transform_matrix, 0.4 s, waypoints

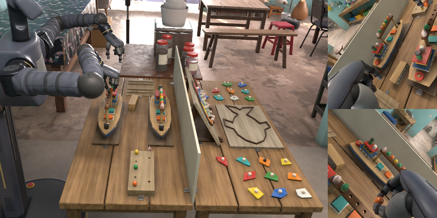R 426 -23 219, 3 1 -100, 98 18 3, 4, tips 17 33 124, 17 59 126, 7 45 63, -10 43 56, -22 42 51. L 435 313 243, 0 0 -100, -77 64 0, 47, tips 15 -4 124, 15 -89 125, 7 -43 74, -10 -40 66, -21 -39 59. Camera 467 -1463 914, 13 87 -48, 99 -11 6
right matrix: -0.182 0.983 0.026 0.426 0.983 0.182 0.006 -0.023 0.001 0.027 -1.000 0.219; gripper: 0.004; thumb: 0.017 0.033 0.124; index: 0.017 0.059 0.126; middle: 0.007 0.045 0.063; ring: -0.010 0.043 0.056; little: -0.022 0.042 0.051
left matrix: -0.642 -0.767 0.002 0.435 -0.767 0.642 0.004 0.313 -0.005 0.001 -1.000 0.243; gripper: 0.047; thumb: 0.015 -0.004 0.124; index: 0.015 -0.089 0.125; middle: 0.007 -0.043 0.074; ring: -0.010 -0.040 0.066; little: -0.021 -0.039 0.059

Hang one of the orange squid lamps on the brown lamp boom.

right matrix: -0.183 0.983 0.025 0.413 0.983 0.183 0.008 0.028 0.003 0.026 -1.000 0.211; gripper: 0.000; thumb: 0.020 0.050 0.118; index: 0.019 0.041 0.119; little: -0.021 0.041 0.052
left matrix: -0.642 -0.767 0.002 0.435 -0.767 0.642 0.004 0.313 -0.004 0.001 -1.000 0.243; gripper: 0.046; ring: -0.010 -0.041 0.065
